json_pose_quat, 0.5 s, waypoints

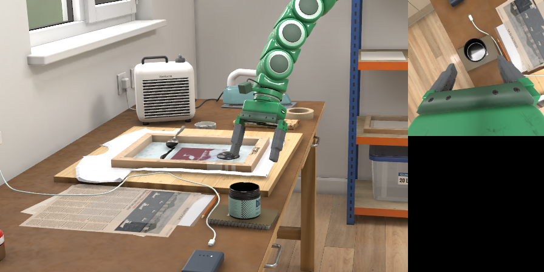R 590 532 150, 16 48 -87, 95 -31 0, 94. Camera 314 1990 587, 25 -93 -26, -97 -25 -3
{"arm": {"position": [0.590, 0.532, 0.150], "rotation": [0.153, -0.783, -0.565, -0.209], "gripper": 0.094}}

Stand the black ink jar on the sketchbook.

{"done": true}
